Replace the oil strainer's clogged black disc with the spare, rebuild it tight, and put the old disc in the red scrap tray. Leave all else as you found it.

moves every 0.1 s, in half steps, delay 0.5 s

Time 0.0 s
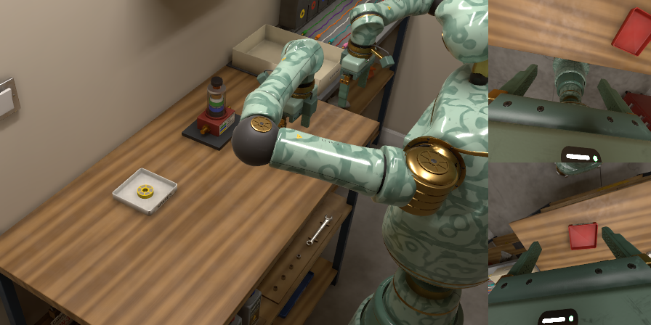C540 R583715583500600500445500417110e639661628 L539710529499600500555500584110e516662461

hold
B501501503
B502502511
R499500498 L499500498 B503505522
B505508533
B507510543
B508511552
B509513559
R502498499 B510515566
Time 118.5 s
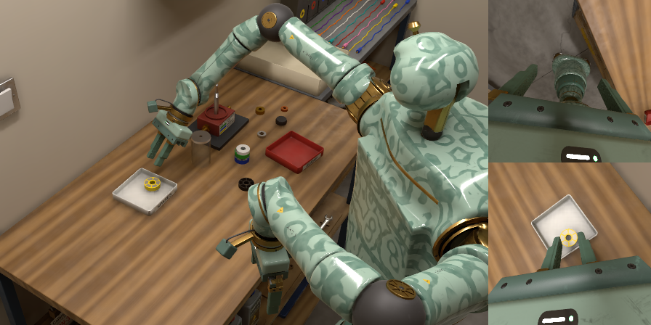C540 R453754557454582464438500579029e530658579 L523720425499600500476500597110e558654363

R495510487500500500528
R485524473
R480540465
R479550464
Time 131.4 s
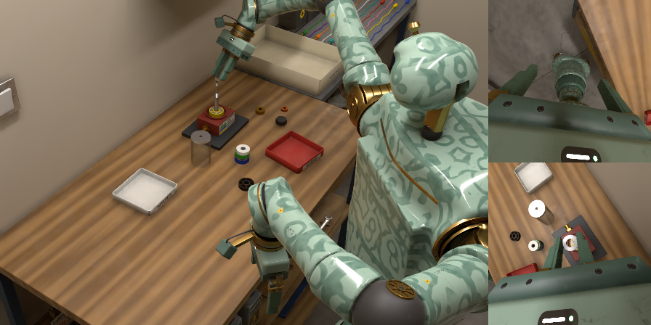C540 R489729621455582465438500579025e562653597 L522720425499600500476500597110e558654363

R500522500
R502534501
R502544501
R502554501
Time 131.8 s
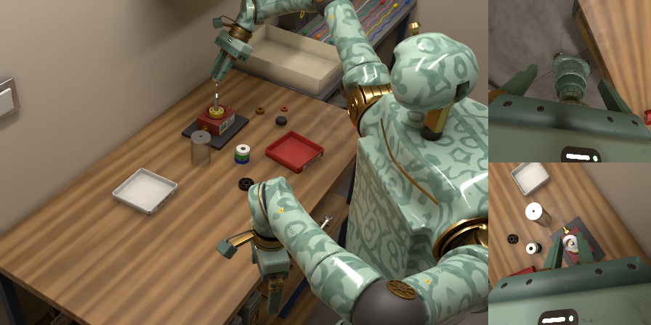C540 R489729621455582465438500579025e562653597 L523720425499600500476500597110e558654363

R500564500
R500568500
R502566501
R502558501
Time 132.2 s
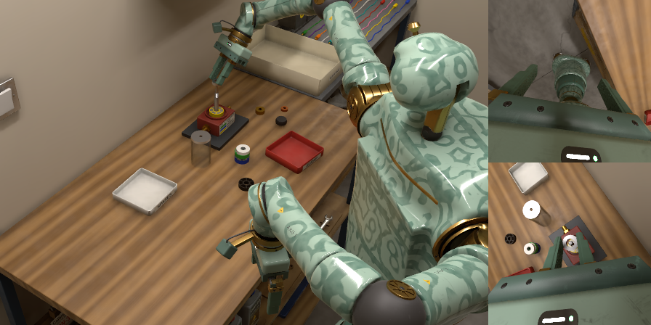C540 R489735621455582464438500578025e562657599 L523720425499600500476500597110e558654363

R502546501
R500526500
hold
hold
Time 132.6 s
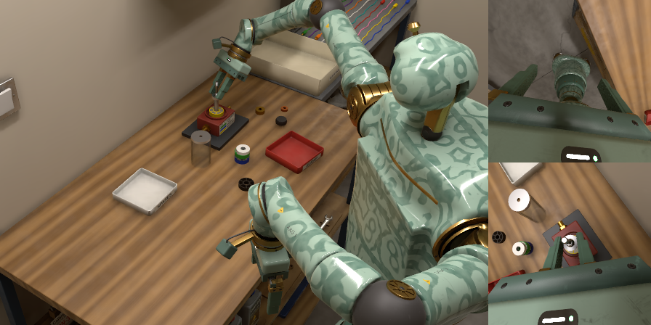C540 R489749621455582464438500578025e560668601 L523720425499600500476500597110e558654363

hold
R502502501500500500517
R502500501
hold
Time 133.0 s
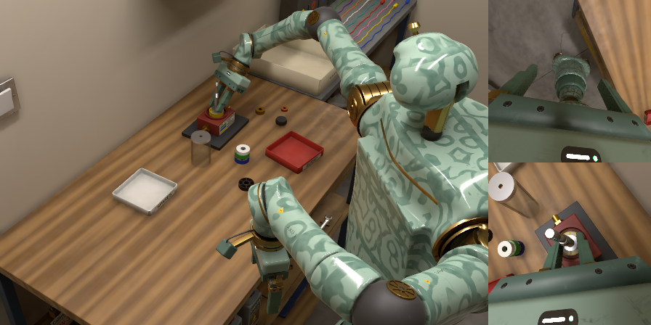C540 R489757621455582464438500578025e560673602 L523720424499600500476500597110e558654363

hold
hold
hold
hold
R501488498500500500523
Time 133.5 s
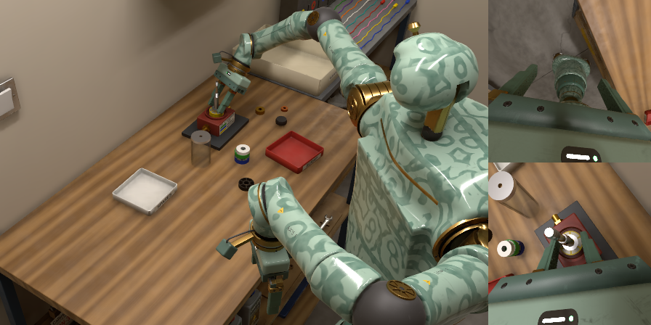C540 R489757621455582464438500579042e560673602 L523720425499600500476500597110e558654363

R501472498
R501442498
R502414497
R506398492e507420478
R512396486
R518406473
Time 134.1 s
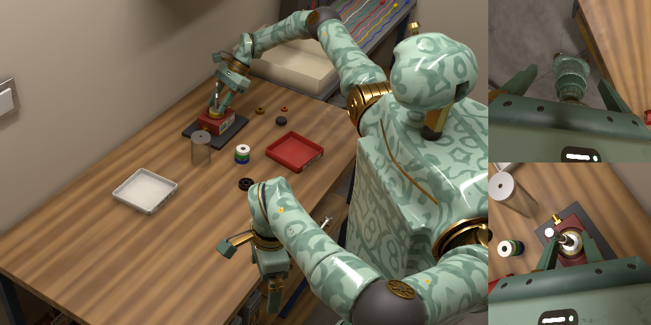C540 R489755621455582464438500579064e560670602 L523720425499600500476500597110e558654363

R525424459
R536466443
R543510433
R543546433
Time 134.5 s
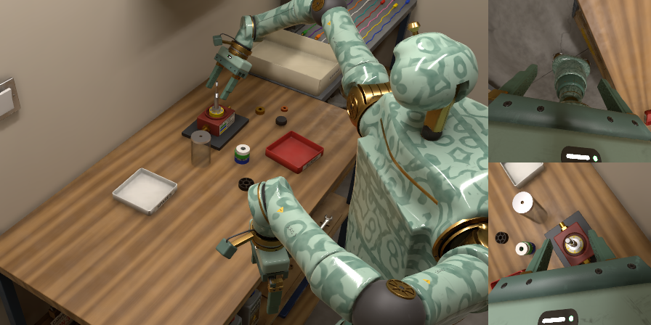C540 R490733619455582465438500579065e563654598 L523720425499600500476500597110e558654363

R539568435e517502504
R536580440
R534586446
R532588449
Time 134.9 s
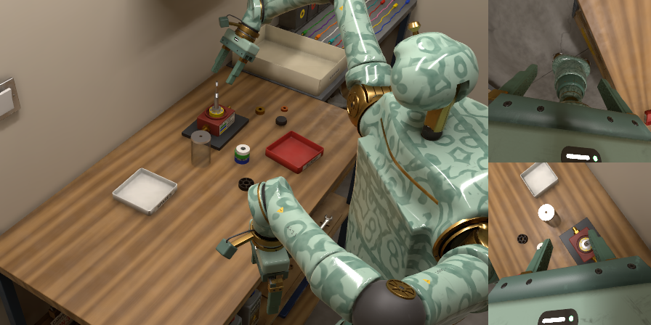C540 R496725610454582465439499579065e571641593 L523720424499600500476500597110e558654363

R530586452
R524576461
R520562467
R512536482
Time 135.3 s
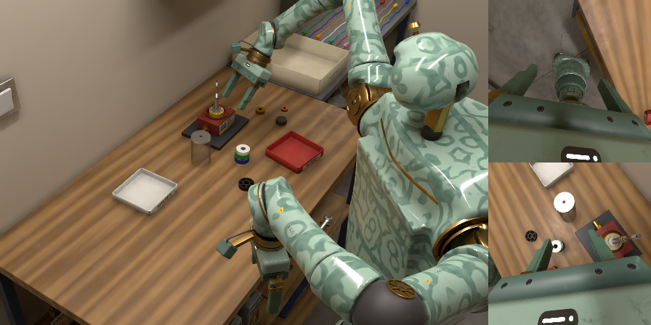C540 R505743595454582465438500579065e575644595 L523720424499600500476500597110e558654363

R506512494501500498500
hold
hold
R499516502500500500490
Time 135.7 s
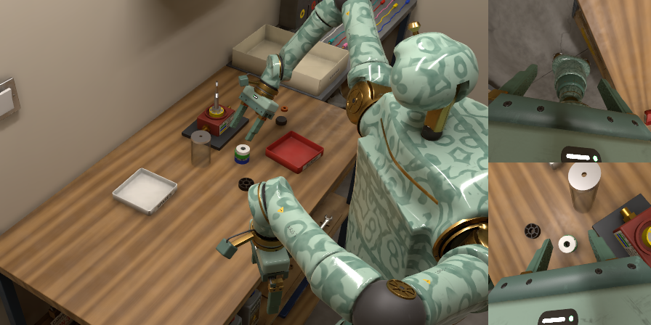C540 R510760586454582464438500579065e576655601 L523720425499600500476500597110e558654363

R497536501
R497548501
R497548501
R498542499
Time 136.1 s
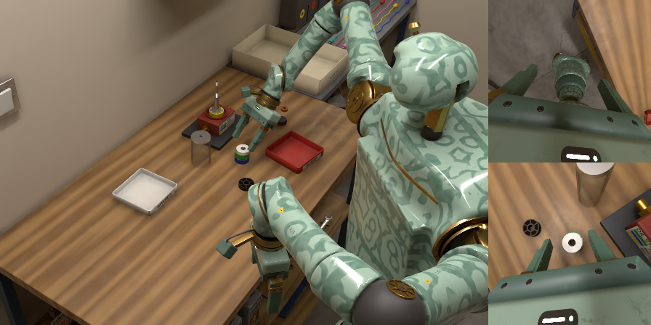C540 R511761585455582465438500579065e575656601 L523720424499600500476500597110e558654363

R500534500
R500518500
hold
hold
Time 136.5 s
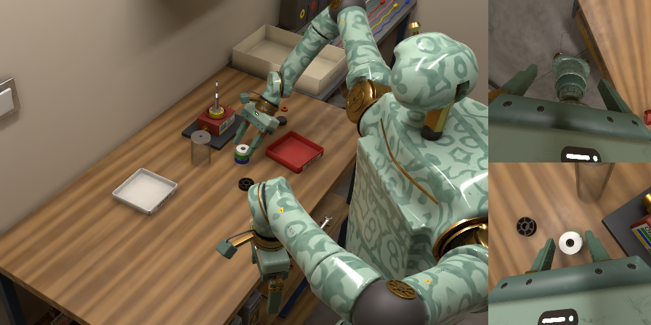C540 R511770585455582465438500579055e573665604 L523720425499600500476500597110e558654363

R501498498500500500497
R500500500
hold
R500500500500500500497
